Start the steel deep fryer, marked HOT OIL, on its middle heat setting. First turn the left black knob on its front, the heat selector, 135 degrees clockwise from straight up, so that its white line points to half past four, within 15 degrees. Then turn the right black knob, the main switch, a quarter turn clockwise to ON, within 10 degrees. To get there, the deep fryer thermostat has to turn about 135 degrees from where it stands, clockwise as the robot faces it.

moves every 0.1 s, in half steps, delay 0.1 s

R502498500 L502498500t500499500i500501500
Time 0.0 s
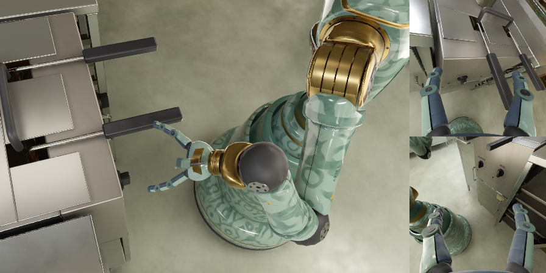C563 R535647437471547417406499533083t500451596i500549597e600661473 L503643309417551523502461592083t500550596i500451597e574673293

L508504491493506495500t500490500i500512500
L514514478482514489500t500488500i500512500
L520526465469524482500t500489500i500511500
L524538458459532477500t500492500i500510500
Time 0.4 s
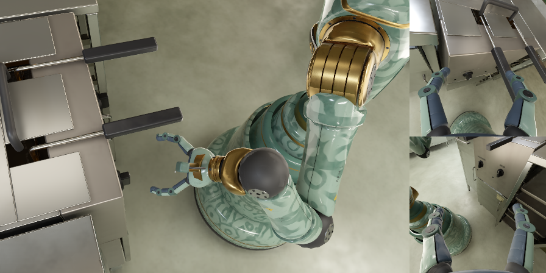C563 R535647437471547417406499533083t500451596i500549597e600661473 L505646306422558524507470595067t500539597i500462597e575672292

L524552458456538476500t500494500i500511500
L523564459452544475500t500495500i500511500
L520576469447546478500t500495500i500511500
L514586480446546484500t500494500i500505500
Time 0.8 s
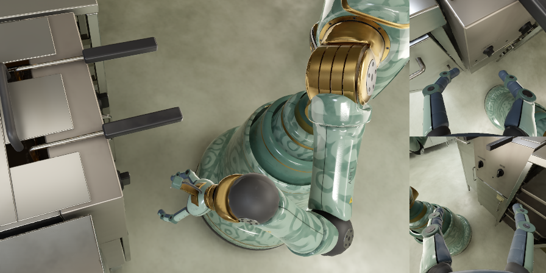C563 R535647437471547417406499533083t500451596i500549597e600661473 L510659297442579520534501594048t500532597i500473597e581667288

L510590492447544489500t500493500i500504500
L508590499446540492500t500492500
L507588507444540496500t500498499i500509498
L506588513440542497500t500489497i500521493
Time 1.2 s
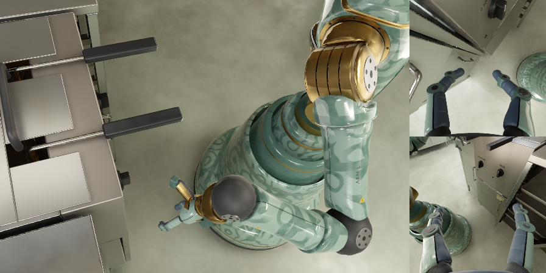C563 R535647437471547417406499533083t500451596i500549597e600661473 L512679295453588501562532571034t500523597i500479597e589666288

L507582519437542501500t500498500i500499500
L506574523435544503500
L507560528432544504500
L507544530432544506500
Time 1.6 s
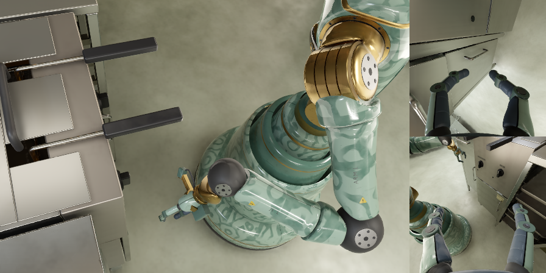C563 R535647437471547417406499533083t500451596i500549597e600661473 L513696298450584478578555531025t500520596i500484596e594665289

L504530533432546508500e492502499
L502520537429548510500e484504499
L497510540427548511500e481512505
L492502543427546513500e477516506
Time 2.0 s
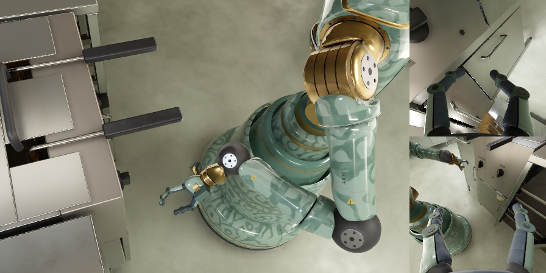C563 R535647437471547417406499533083t500451596i500549597e600661473 L513703307432559457573558464031t500521597i500479597e594665289

L488498547426544515500e470518507
L485496548426542517500e468522510
L483494548428536518500e467524512
L482494544434530519500
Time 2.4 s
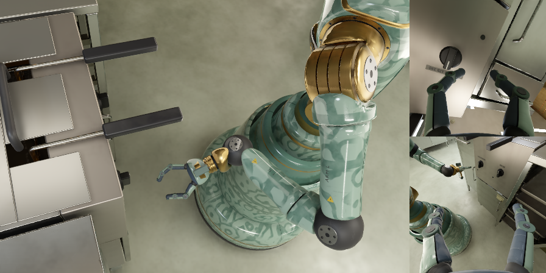C563 R535647437471547417406499533083t500451596i500549597e600661473 L510703318412525459548530417031t500521597i500479597e588669291

L485494536446522517500
L490496525463514514500
L494498513480508509500
L499498506
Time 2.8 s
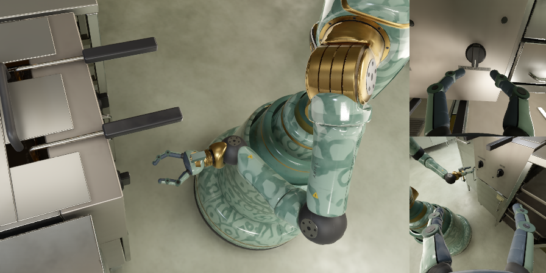C563 R535647437471547417406499533083t500451596i500549597e600661473 L507702325406503467533503406031t500521597i500479597e583674294

L502498500498500500500
L502498498500500500500
hold
hold
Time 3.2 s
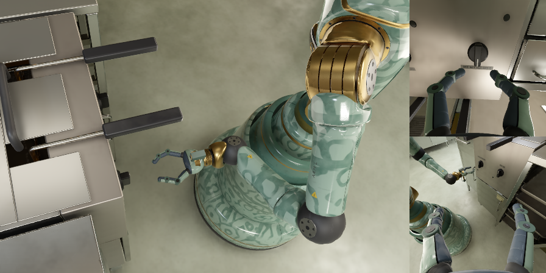C563 R535647437471547417406499533083t500451596i500549597e600661473 L506702325405500468532500405031t500521597i500479597e582674294

L489498494
L470498488
L456498486
L452498483t500498500i500501500
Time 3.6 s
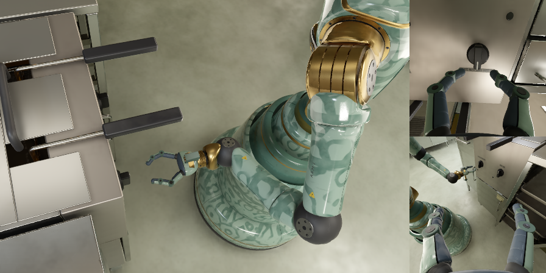C563 R535647437471547417406499533083t500451596i500549597e600661473 L502701324405500468532500405031t500521597i500479597e580674294

L456498484t500495500i500505500
L462500487t500495500
L471500491500498500500t500495500i500505500
L481498493t500495500i500505500
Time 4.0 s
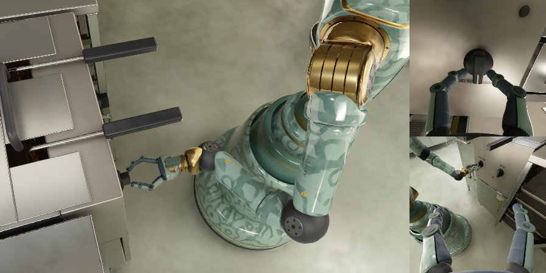C563 R535647437471547417406499533083t500451596i500549597e600661473 L492702321405500468532500405022t500516597i500483597e575675294

L489498494t500495500i500505500
L494498497t500494500i500505500
L498498500t500499500i500505500
Li500505500
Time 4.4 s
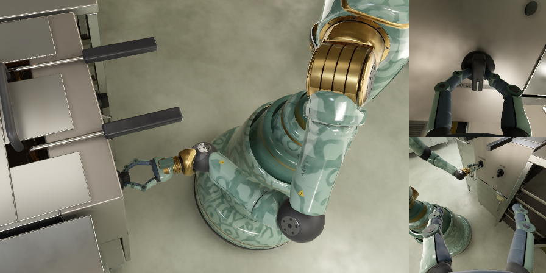C563 R535647437471547417406499533083t500451596i500549597e600661473 L490701320406500467533500406013t500512597i500489597e573675295

Lt500496499i500503499
Lt500483492i500518490
L500498498492500499500t500474484i500530477
L500498498483500495500t500470478i500534469
L502498500470500488500t500472480
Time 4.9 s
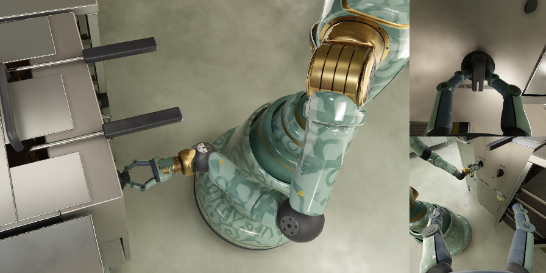C563 R535647437471547417406499533083t500451596i500549597e600661473 L489701320406500467533496406009t500510596i500491596e572675295

L502498500452500483500i500534470e483490493
L502498500437500479500
L502500500425500474500
L502498500420502471500
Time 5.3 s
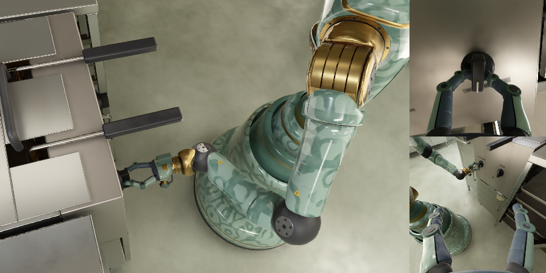C563 R535647437471547417406499533083t500451596i500549597e600661473 L489701320406500467529454416009t500510596i500491596e570673293

L502498500418500471500
L502498500417500473500
L502498500415500473500
L502498500416500471500
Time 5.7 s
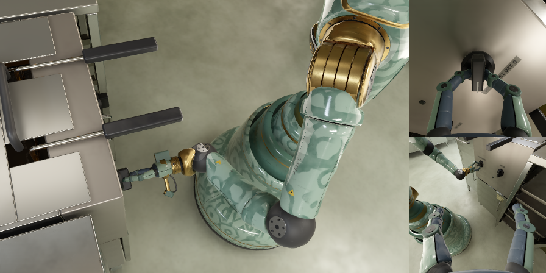C563 R535647437471547417406499533083t500451596i500549597e600661473 L489701320405500467516413453009t500510596i500491596e566671292

L502498500418500471500
L502498500418500471500
L502498500416500471500
L502498500423500474500
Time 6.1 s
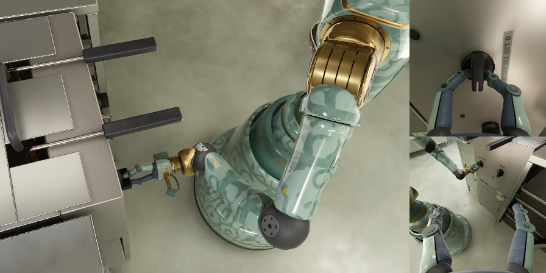C563 R535647437471547417406499533083t500451596i500549597e601661473 L489701320406500467494401515009t500510596i500491596e562668290

L502498500433502478500
L502498500448500483500
L502498500462500487500
L502498500477500492500
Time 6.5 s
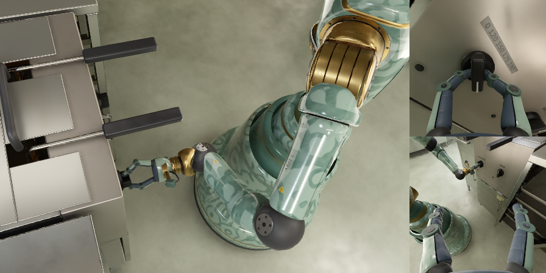C563 R535647437471547417406499533083t500451596i500549597e601661473 L489701320406500467478426563008t500510596i500491596e559666290

L502498500490500498500
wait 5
L504496501
hold
hold
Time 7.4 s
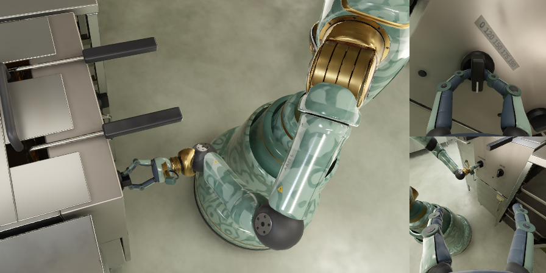C563 R535647437471547417406499533083t500451596i500549597e601661473 L489701320405500467476431569009t500510596i500490596e559666290

Lt500474482i500534471
L506498501t500486494i500520490
L508498503t500501500i500500501
L509498504t500502500i500498500
L511498504t500504499i500497499e496498499
L519498505t500510500i500492499
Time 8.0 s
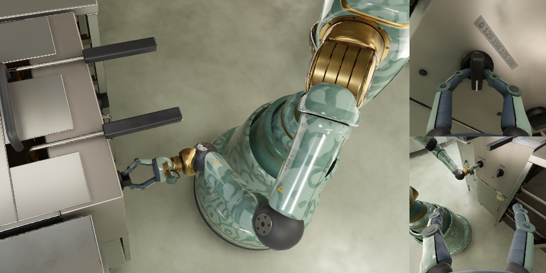C563 R535647437471547417406499533083t500451596i500549597e601661473 L490701320405500467477431569013t500511596i500488598e559666290

L529498509502500500500i500490499
L535498520513500504500t500506500i500493500
L533496530529500509500t500502500i500497500
L525496541552500517500
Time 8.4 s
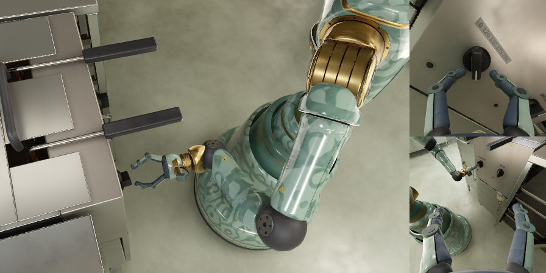C563 R535647437471547417406499533083t500451596i500549597e601661473 L496701323405500467477428566031t500521596i500479596e561667290

L516496550571500525500
L506494558576500528500
L501492565577500526500
L494492568575500526500
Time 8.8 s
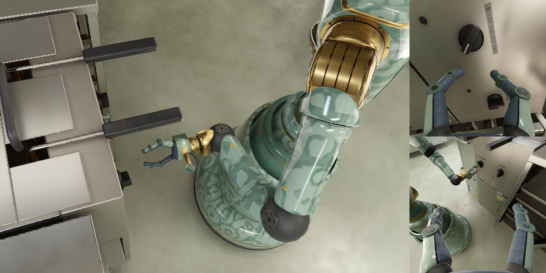C563 R535647437471547417406499533083t500450596i500549597e600661473 L499700334405500467492403524032t500521596i500479597e565675296

L490492569573500525500
L486494569573500525500
L482494566573500525500
L479494563575500526500
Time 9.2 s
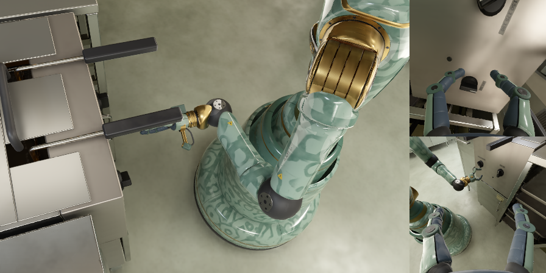C563 R535647437471547417406499533083t500451596i500549597e600661473 L497699349406500467511406468032t500521596i500479597e566684309

L477494559577500526500
L476492553578500528500e482516556
L473494546578500528500
L476496532575502526500
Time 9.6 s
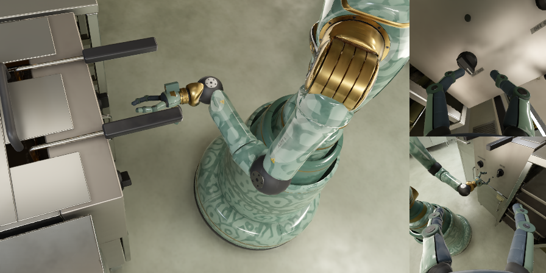C563 R535647437471547417406499533083t500451596i500549597e601661473 L492698363406500467527444422032t500521596i500479597e564690323

L481496517565502522500
L486496508550500517500
L492498501534500512500
L496500497517500505500
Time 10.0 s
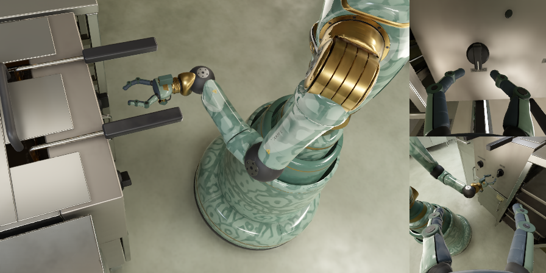C563 R535647437471547417406499533083t500450596i500549597e601661473 L487697368405500468532492406032t500521596i500479597e562691329

L500500498
hold
L502498498
L498498498
L481498491
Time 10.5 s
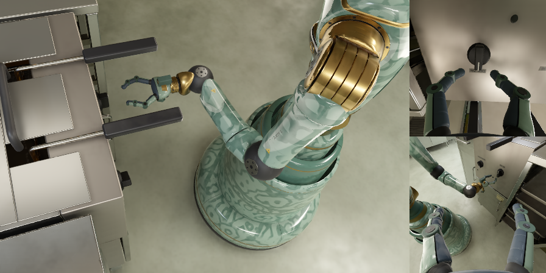C563 R535647437471547417406499533083t500451596i500549597e601661473 L487697368405501468532500405032t500521596i500479597e562691330

L466500486t500495500i500505500
L460500485
L460498485t500495500i500505500
L470498488t500495500i500505500
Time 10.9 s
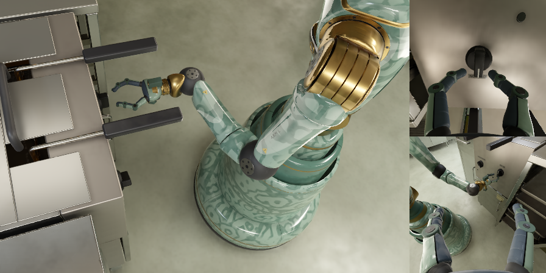C563 R535647437471547417406499533083t500450596i500549597e601661473 L481697366405500468532500405027t500519596i500481597e559690329

L481498491t500495500i500505500
L491498494t500495500i500505500
L494498497t500501500i500505500
Li500505500
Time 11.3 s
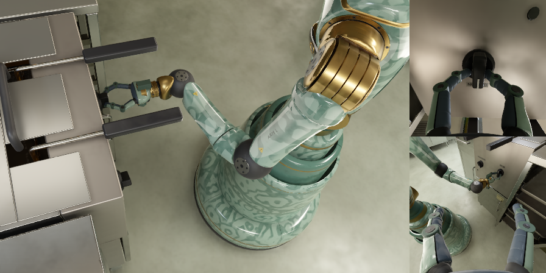C563 R535647437471547417406499533083t500451596i500549597e601661473 L475697364405501467533500405015t500513597i500487597e556689329

Lt500501500i500505500
Lt500498499i500502499
L502500498498500500500t500487495i500517491
L502500498490500498500t500477488i500529479
L502498498479500494500t500473482i500534469
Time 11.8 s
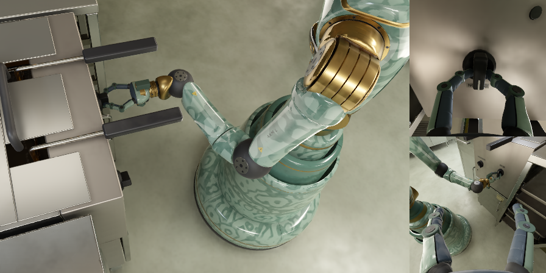C563 R535647437471547417406499533083t500451596i500549597e601661473 L475697364405500468532499405011t500513596i500491596e556689329

L502498498466500488500
L502498498450500483500t500474482i500534469
L502498500437500479500t500475483
L502498500427500475500
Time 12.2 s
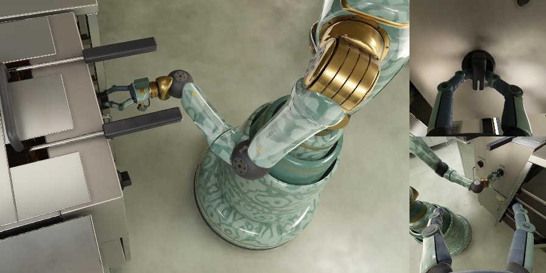C563 R535647437471547417406499533083t500451596i500549597e601661473 L475697364405500468531472409009t500511595i500492596e555689329

L502498498423500474500
L502498498423500474500
L502498498423498474500e481492493
L502498498423500474500
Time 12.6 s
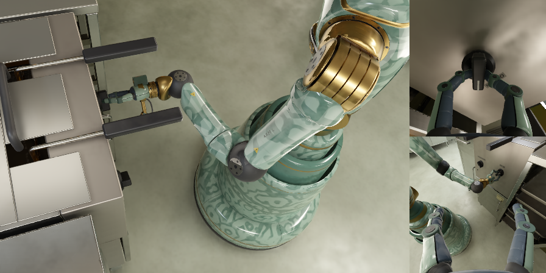C563 R535647437471547417406499533083t500451596i500549597e601661473 L475698364405500468520422440009t500511595i500491596e552688327

L502496498433500478500
L502496498444500482500
L502496500456500486500
L502496500469500490500
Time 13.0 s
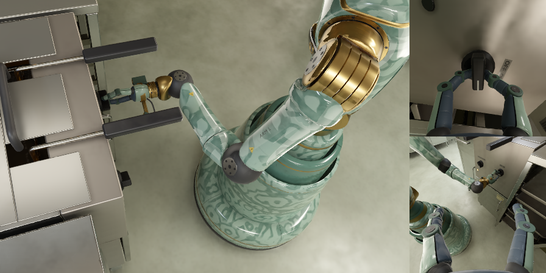C563 R535647437471547417406499533083t500450596i500549597e601661473 L475698364405500467504401487009t500510595i500491596e549686325

L502496498485500495500
hold
hold
L504496501t500481489i500529479
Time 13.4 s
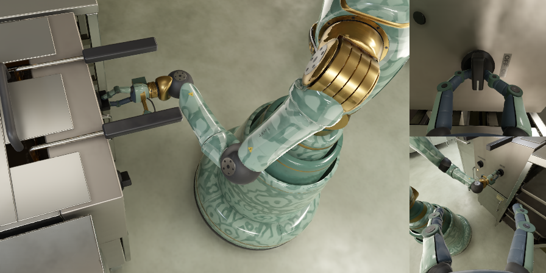C563 R535647437471547417406499533083t500450596i500549597e601661473 L475698364405500467499400502009t500510595i500491596e549686325

L506496501t500493497i500512495
L508496501t500501500i500499500
L514498502t500503500i500498500
L529498509t500506500i500497499
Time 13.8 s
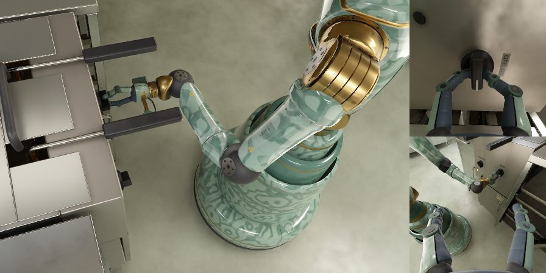C563 R535647437471547417406499533083t500451596i500549597e601661473 L475697364405500467500400501012t500511595i500488597e549686325

L546498514t500517501i500484499
L565500522t500514501i500484499
L579500526i500489500
L575498524
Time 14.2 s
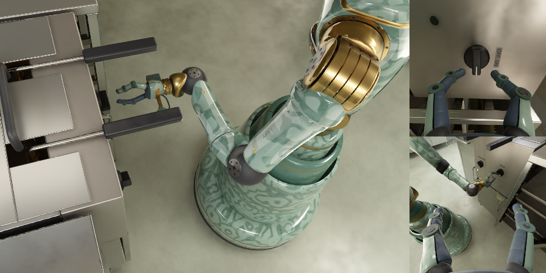C563 R535647437471547417406499533083t500451596i500549597e601661473 L485697367405500467500400501037t500524596i500477597e553688325

L566498520
L548500515
L531498510
L515498505
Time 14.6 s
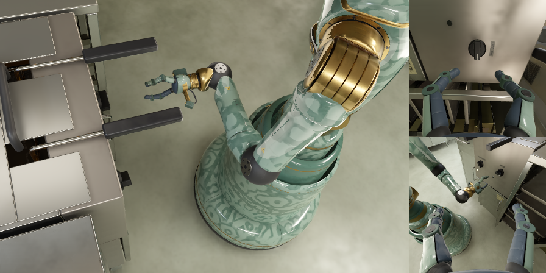C563 R535647437471547417406499533083t500451596i500549597e600661473 L498697372405500467499400501044t500527596i500473597e560690327

hold
hold
hold
hold
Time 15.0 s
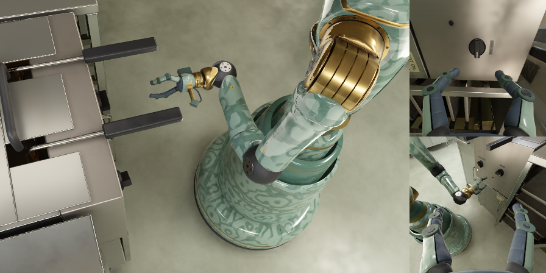C563 R535647437471547417406499533083t500451596i500549597e600661473 L501697373405500467500400501044t500527596i500473597e561690327

L501500496
hold
hold
hold
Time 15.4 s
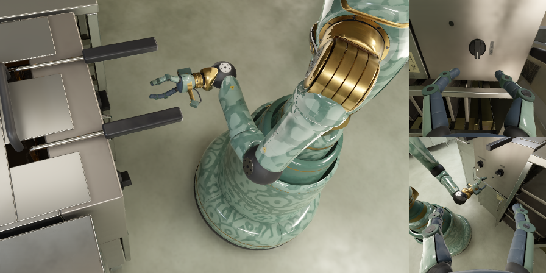C563 R535647437471547417406499533083t500451596i500549597e600661473 L501697373405500467500400501044t500527596i500473597e561690327

hold
hold
hold
hold
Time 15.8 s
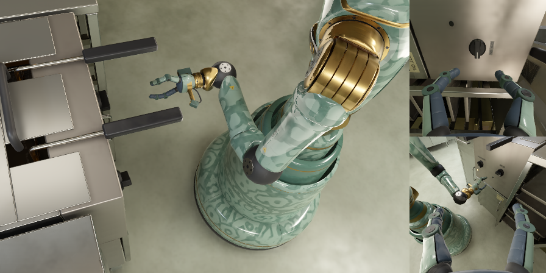C563 R535647437471547417406499533083t500451596i500549597e600661473 L501697373405500467500400501044t500527596i500473597e561690327

hold
hold
hold
hold
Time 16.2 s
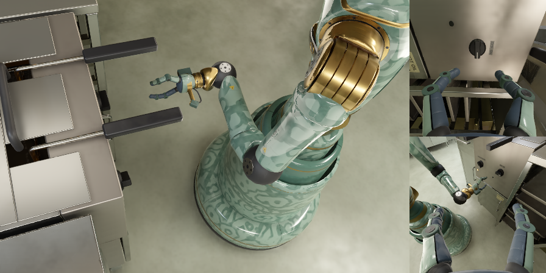C563 R535647437471547417406499533083t500451596i500549597e600661473 L501697373405500467500400501044t500527596i500473597e561690327

hold
hold
hold
hold
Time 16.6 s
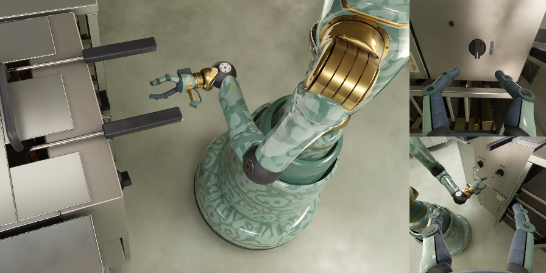C563 R535647437471547417406499533083t500451596i500549597e600661473 L501697373405500467500400501044t500527596i500473597e561690327

done
